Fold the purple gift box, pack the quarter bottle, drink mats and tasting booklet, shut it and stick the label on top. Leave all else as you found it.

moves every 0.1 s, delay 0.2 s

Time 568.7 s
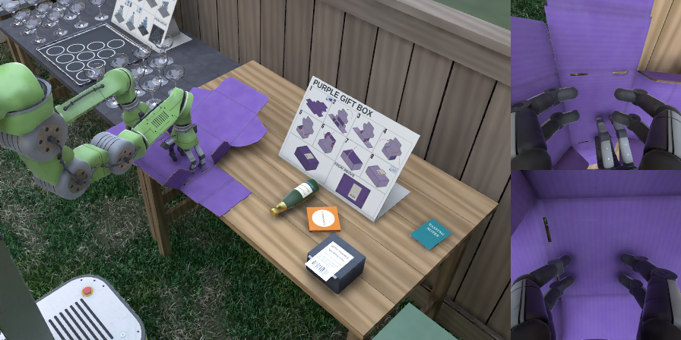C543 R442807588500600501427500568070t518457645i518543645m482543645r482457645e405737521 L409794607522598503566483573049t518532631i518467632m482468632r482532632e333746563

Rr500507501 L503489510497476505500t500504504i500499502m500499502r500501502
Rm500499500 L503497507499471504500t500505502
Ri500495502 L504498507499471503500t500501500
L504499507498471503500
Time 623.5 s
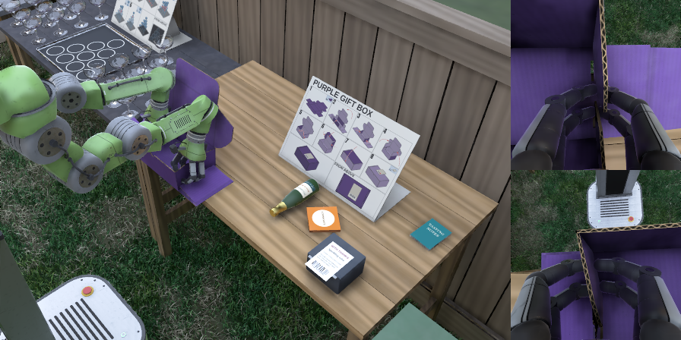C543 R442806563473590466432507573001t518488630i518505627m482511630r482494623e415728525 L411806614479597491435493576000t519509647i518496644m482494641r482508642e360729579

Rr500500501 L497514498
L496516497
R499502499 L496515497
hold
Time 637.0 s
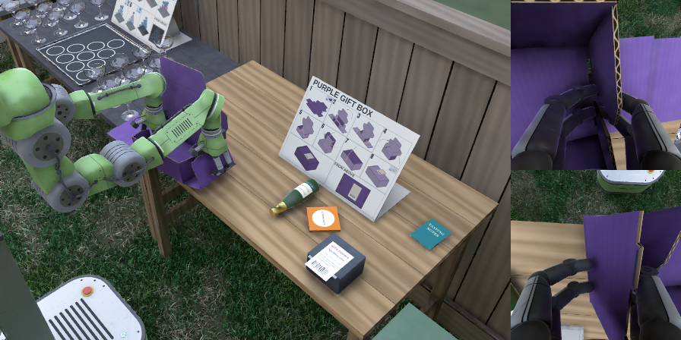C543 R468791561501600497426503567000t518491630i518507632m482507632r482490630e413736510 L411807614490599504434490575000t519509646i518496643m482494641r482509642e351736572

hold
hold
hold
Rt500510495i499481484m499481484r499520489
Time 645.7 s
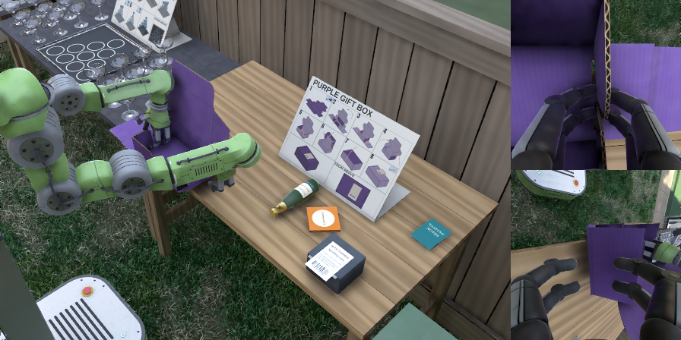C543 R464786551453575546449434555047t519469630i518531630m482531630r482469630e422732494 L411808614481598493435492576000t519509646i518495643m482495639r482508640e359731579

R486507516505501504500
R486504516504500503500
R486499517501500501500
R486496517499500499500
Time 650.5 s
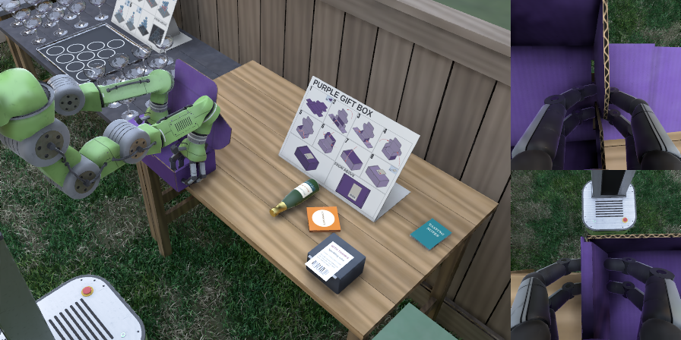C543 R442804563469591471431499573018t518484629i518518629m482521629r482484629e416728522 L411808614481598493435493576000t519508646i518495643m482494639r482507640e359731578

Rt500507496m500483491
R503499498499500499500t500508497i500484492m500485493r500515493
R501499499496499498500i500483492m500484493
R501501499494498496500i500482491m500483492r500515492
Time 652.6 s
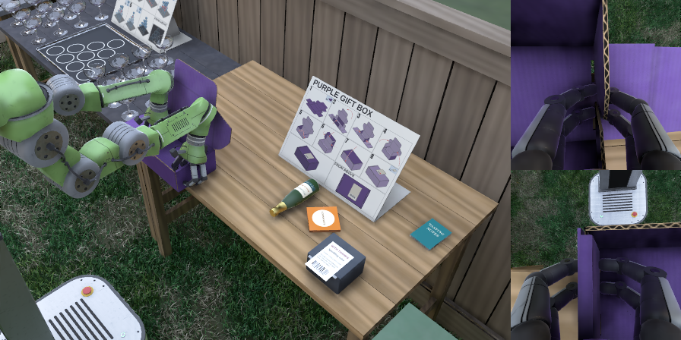C543 R444808562477592468431508572006t519488628i518511627m482511628r482489628e415731524 L411808613481598493435493576000t519509646i518495643m482494639r482508640e360731579

hold
Rt500503498i500496498m500496498r500505497 L496513498t500490495i500511495m500507498r500491497
R497513495t500507496i500489494m500489494r500512493 L496511498t500497499i500504499m500503500r500497500
R497511495t500511493i500484490m500484490r500517489 L496508498t500501500i500499500m500499500r500501500
R497508495 L496506498i500499500
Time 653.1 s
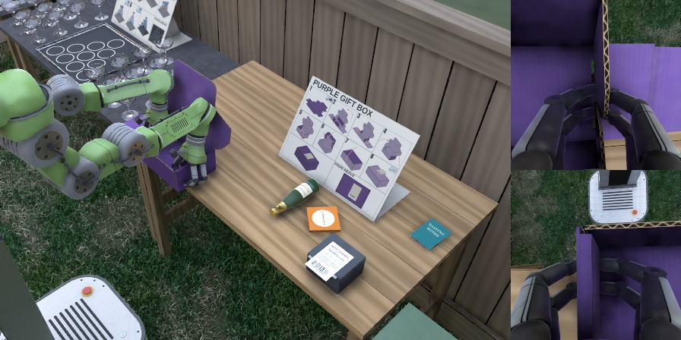C543 R444808562478592469431508572007t519488628i518510627m482511628r482489628e414731523 L411808613481598493435493576000t519509646i518495643m482494639r482508640e360731579

R497507495m500484489r500517489 L496503498t500502501i500498500m500498500r500502500
R497506495i500484489 L496500498i500498499m500497500r500503500
L496496499t500518503i500492495m500492497r500508497
L496485498501500498500t500531502i500486492m500485493r500514493
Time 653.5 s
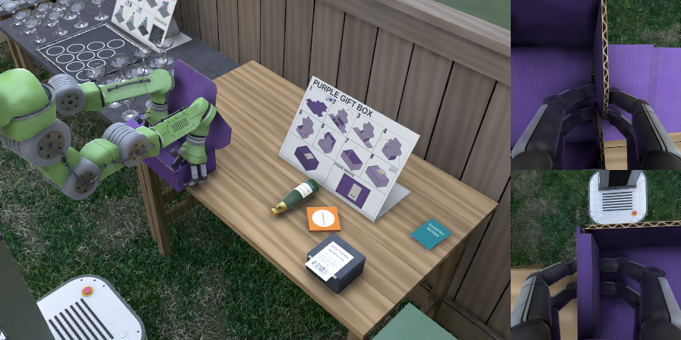C543 R444808562477592468431507572005t519489628i518510628m482511628r482489628e414731523 L411807613480598492435493576001t518510647i518493644m482493639r482508639e359731579

L496472497502499494500t500532500i500484491m500484494r500515493
L495460496504498491500t500522498i500482493m500483496r500516495
L492452496505498489500i500486495m500488498r500512498
L488451497504498488500t500503498i500491497r500507498
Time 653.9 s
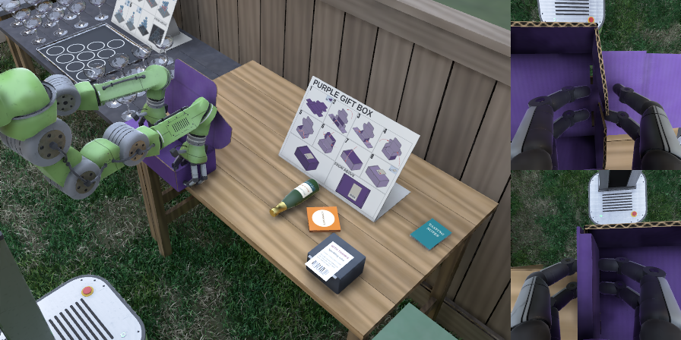C543 R444808563477592468431507572005t519489628i518510628m482511628r482489628e414731523 L409801613484598493435495575039t518538650i518482636m482481633r482520634e355730576

L483458500501497487500t500499499i500496498r500503499
L470474509494498487500t500498499
L458489517487499486500t500497499
L451498521484500485500t500497498
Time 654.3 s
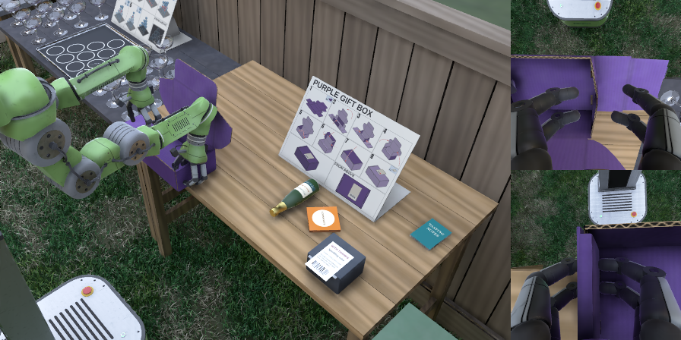C543 R444808563476592468431507572005t519489628i518510628m482511628r482489628e414731523 L405782612502600499432502573061t518547647i518469631m482469631r482531631e340727569

L449502523483500486500t500496496
L452511522485497486500t500498496
L458521521487494487500t500496494
L464532519489491488500t500495494
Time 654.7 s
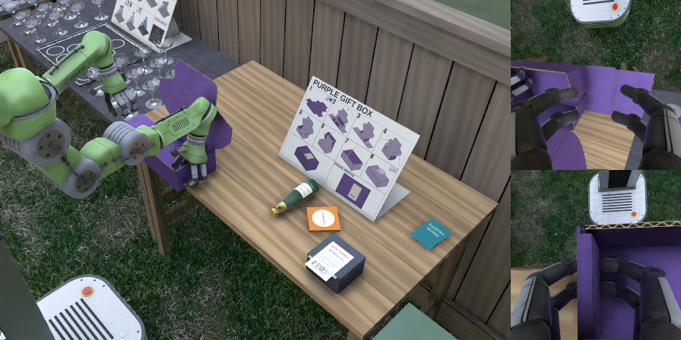C543 R444808563477592468431507572005t519489628i518510628m482511628r482489628e414731523 L385779619524595479435532569058t518543645i518469631m482469631r482531631e327729569

L468539519491488489500t500494493
L470542519492486489500t500495494
L470543518492486489500t500496495
L471544518492486489500t500496496
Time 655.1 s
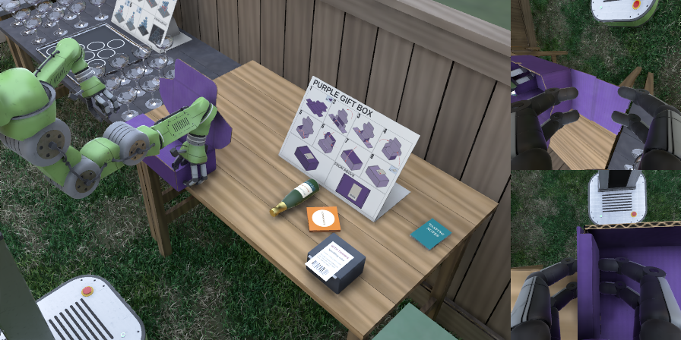C543 R444808563477592468431507572005t519489628i518510628m482511628r482489628e414731523 L369791627545583468436555553052t518537637i518469631m482469631r482531631e320735573

L474544516493486489500t500497497
L484547511495489492500
L495550505497492495500
L504552501498495496500
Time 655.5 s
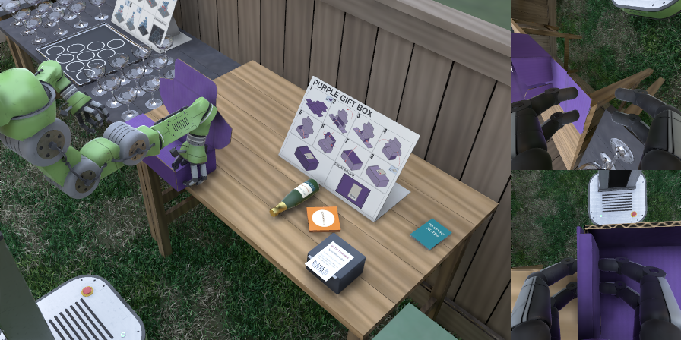C543 R444808563477592468431507572005t519489628i518510628m482511628r482489628e414731523 L358809635566569469439572532047t518532632i518469631m482469631r482531631e314743581

L509551498499496497500
L514538494500497499500
L518523489
L521510486501499501500
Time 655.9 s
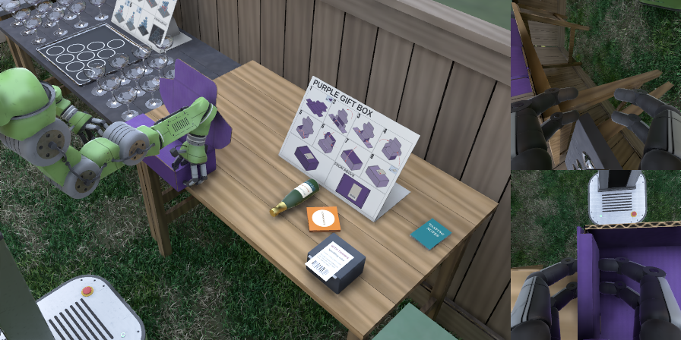C543 R444808563477592468431507572005t519489628i518510628m482511628r482489628e414731523 L358830636574561472443579523046t518531631i518469631m482469631r482531631e312750589

L521502485
L513499490
L505499496
hold
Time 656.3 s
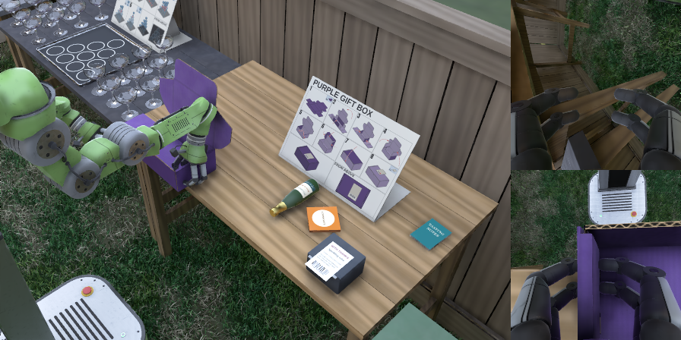C543 R444808563477592468431507572005t519489628i518510628m482511628r482489628e414731523 L366836632574561473443579522046t518531631i518469631m482469631r482531631e315753586

hold
hold
hold
L501499498
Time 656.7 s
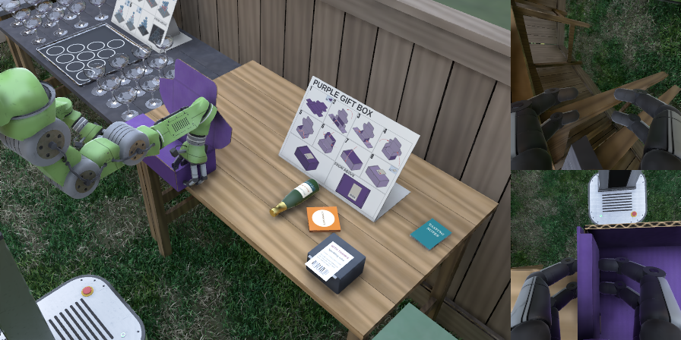C543 R444808563477592468431507572005t519489628i518510628m482511628r482489628e414731523 L367836631574561473443579522046t518531631i518469631m482469631r482531631e315753585

Re506506506 Le499513488
L500499498
hold
hold
hold
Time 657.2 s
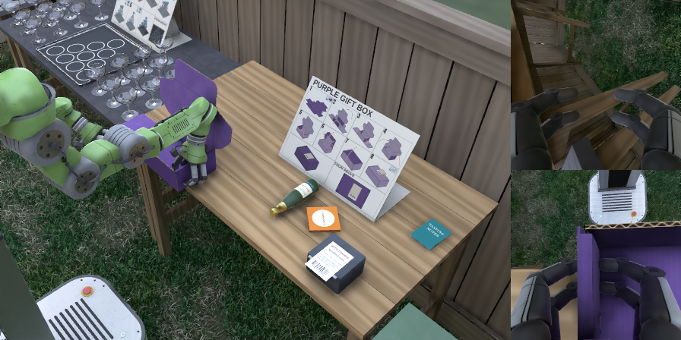C543 R444808563477592468431507572005t519489628i518510628m482511628r482489628e414733522 L367836631574561473443579522046t518531631i518469631m482469631r482531631e315754583

L500484500501501501500
L499469500501501502500
L500462500501502503500
L501462500501503503500
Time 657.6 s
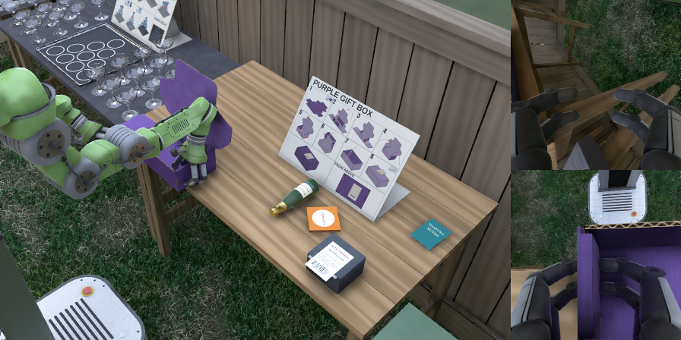C543 R444808563477592468431507572005t519489628i518510628m482511628r482489628e414733522 L367831631573562473442578524046t518531631i518469631m482469631r482531631e315754582

L503462499502505503500
L505463498502508504500m500500499
L508463497502510505500
L511463497503510506500
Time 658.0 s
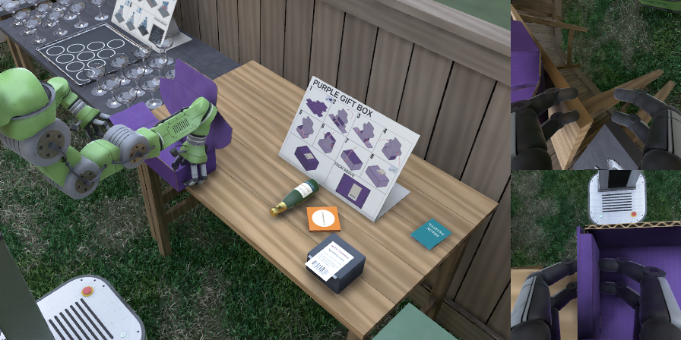C543 R444808563476592468431507572005t519489628i518510628m482511628r482489628e414733522 L367816630568567471439574529046t518531631i518469631m482469631r482531631e316749576

L514465497504511507500
L516468497504511507500
L512479498503508505500m500499500
hold
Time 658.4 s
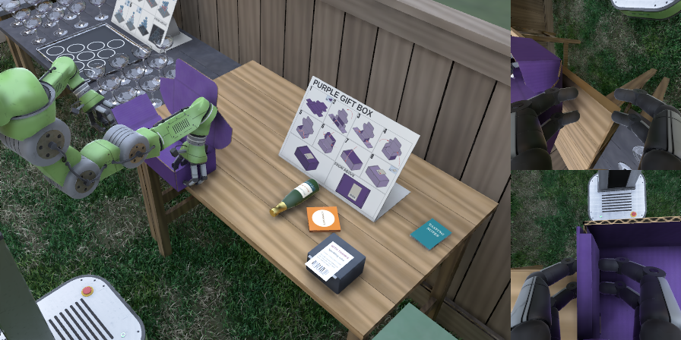C543 R444808563476592468431507572005t519489628i518510628m482511628r482489628e414733522 L371801629557575466438566542046t518531631i518469631m482470630r482531631e318743576

Lm500499500
hold
L503498499
L512489497504504504500
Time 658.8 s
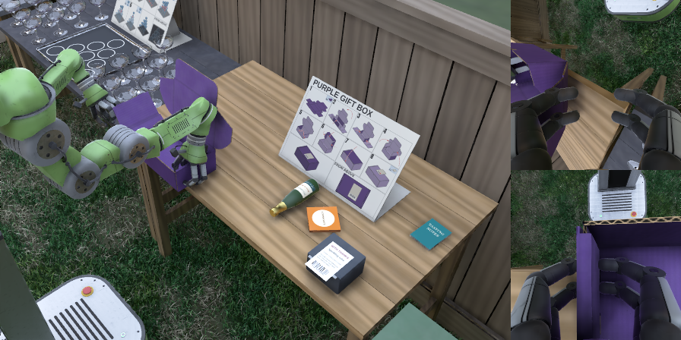C543 R444808563476592468431507572005t519489628i518510628m482511628r482489628e414733522 L373798629553577464438564546046t518531631i518469631m482469630r482531631e320740578

L523480494508509509500
L530478491509510511500
L533481490509509510500
L534485488509507509500
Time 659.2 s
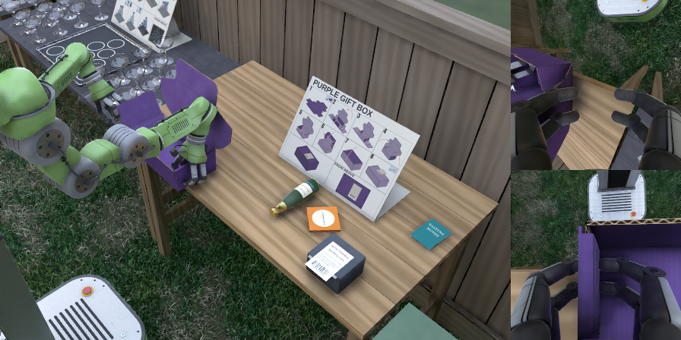C543 R444808563476592468431507572005t519489628i518511628m482511628r482489628e414733523 L379792628544583466437555555046t518531631i518469631m482469630r482531631e323738577

L534490487508505508500
L531496486506503507500
L526500485505501505500
L522502483
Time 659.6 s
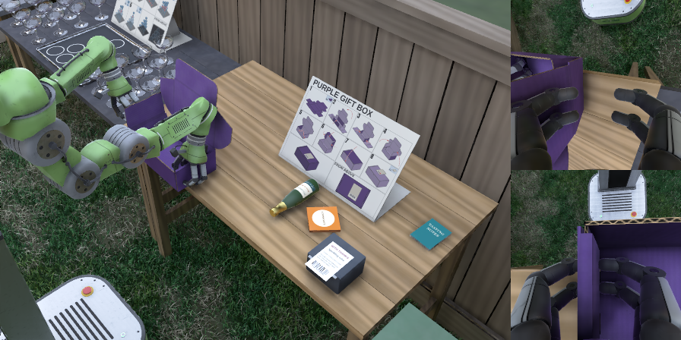C543 R444808563477592468431507572005t519489628i518510628m482511628r482489628e414733522 L393787624529592473437540567046t518531631i518469631m482469630r482531631e330735577

L521502482502500501500
L520500481
L520499480i500499500
L518502479i500497500m500500501
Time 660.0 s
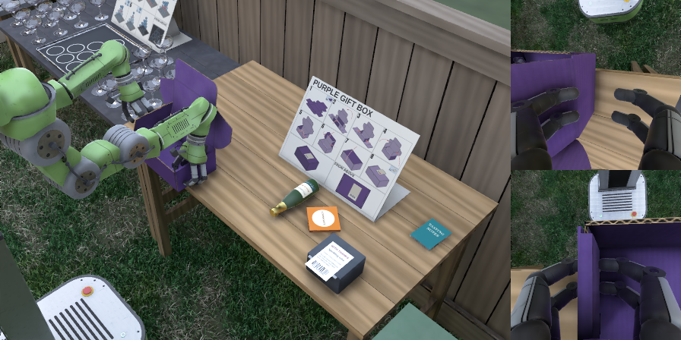C543 R444808563477592468431507572005t519489628i518510628m482511628r482489628e414733522 L402788617525594477436534569044t518531631i518471630m482469630r482531631e335735575

L516507481
L513511485504500504500i500495502m500499501
L509514490508500508500i500495502m500498501
L505515493511500510500i500496502m500498501
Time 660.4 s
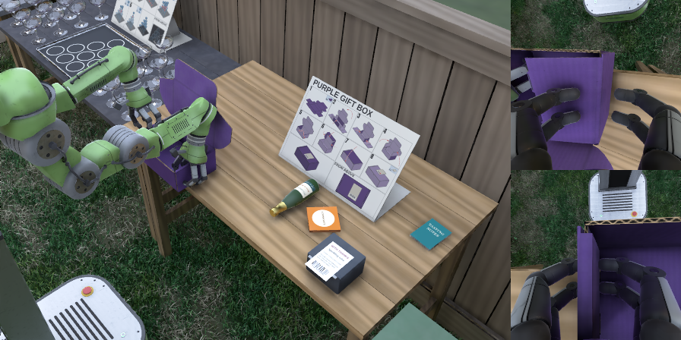C543 R444808562477592468431507572005t519489628i518510628m482511628r482489628e414733522 L410789610525594477436534569044t518531631i518471629m482471630r482531631e337735572

L503517495513499511500i500497502
L502520497513500511500
L501523499512500510500m500499501
L500516499508500507500
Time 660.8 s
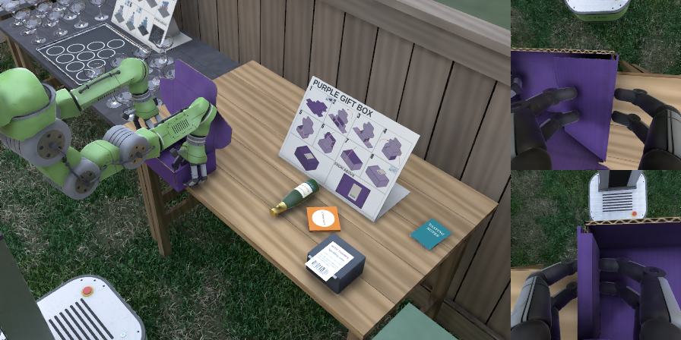C543 R444808562477592468431507572005t519489628i518510628m482511628r482489628e414733522 L412796608510599493432512572048t518531631i518467631m482469630r482531631e341737569

L499506500i500501500
L499501500i500502500
Li500504499m500503499r500497499
Lt500498499i500507498m500507498r500494498
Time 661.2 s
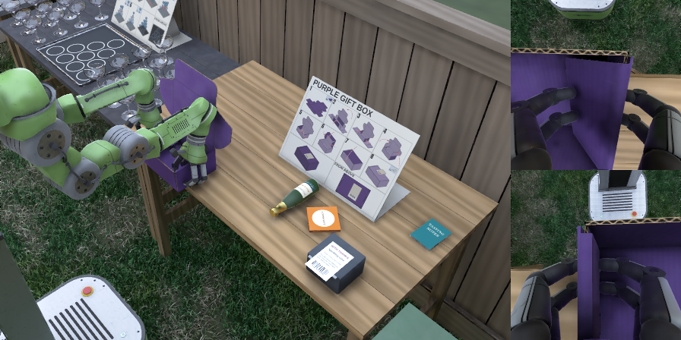C543 R444808562477592468431507572005t519489628i518510628m482511628r482489628e414733522 L411801608502600502432500573048t518531631i518466632m482468631r482531631e344738568

L499501500499500501500r500494498
L497502498496500504500t500496498i500508497m500507498r500493498
L495503496493500508500t500496499i500506498m500506498r500493498
L493504495491500510500i500505499m500506499r500493499
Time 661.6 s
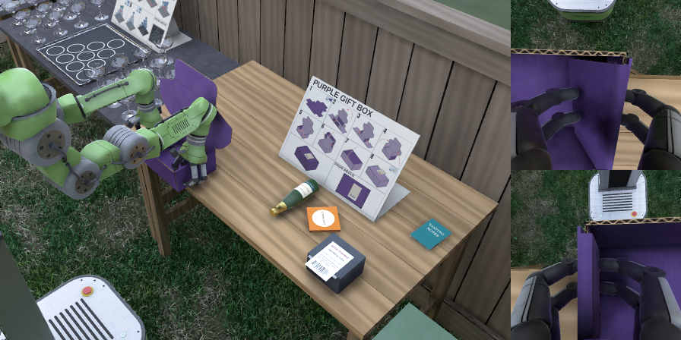C543 R444808562477592468431507572005t519489628i518510628m482511628r482489628e414733522 L411801608500600500432500573042t518529630i518471630m482472630r482528630e344738568

L493504495490500511500t500497500i500504499m500506499r500493499
L493504495490501511500t500495499i500505499m500507499r500492498
L493504495491501510500t500495499i500506499m500508498r500491498
L492504494491500510500t500494499i500507499m500508498r500490498
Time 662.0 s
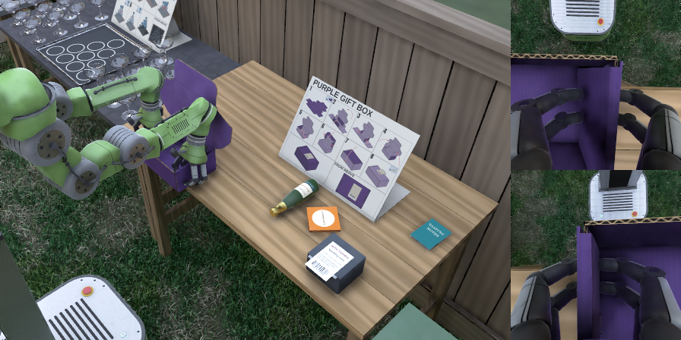C543 R444808562477592468430508571005t519489629i518510628m482511628r482489628e414733522 L408803606486598487432500573032t518525629i518477628m482476629r482524629e350734573

L493504495491500510500t500495499i500507498m500508498r500489497
L496503496494500506500t500496500i500504500m500505500r500492499
L497503497498500503500t500499500i500500501m500503501r500495500
Lt500501500i500498501m500501501r500497500
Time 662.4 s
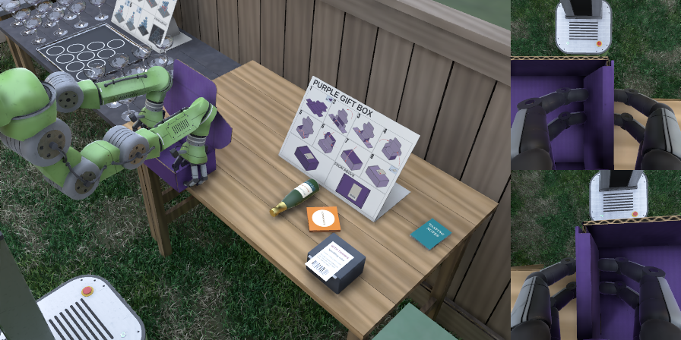C543 R445808562477592468430508571005t519489629i518510628m482511628r482489628e414733522 L405804604473593475432500573021t518520629i518483627m482480628r482520628e358729579

Lt500502500i500497501m500500501r500498501
Lt500501500i500499500m500502500r500497500
L498502500t500495498i500506497m500510496r500489496
L498502502t500491496i500512494m500515493r500484492
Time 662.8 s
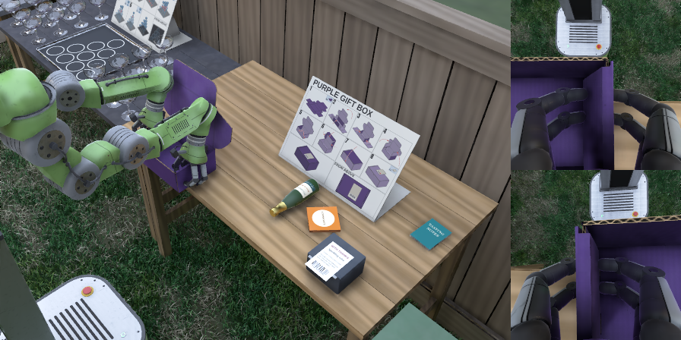C543 R445808562477592468430508571005t519488629i518510628m482511628r482489628e414733522 L404804603472592474432500573024t518521629i518481629m482479629r482521629e359728579

L497502502
L497501502t500493497i500511495m500515493r500485493
L496501503i500512494m500516493r500485493
L496501503t500494497i500512494m500516492r500485492
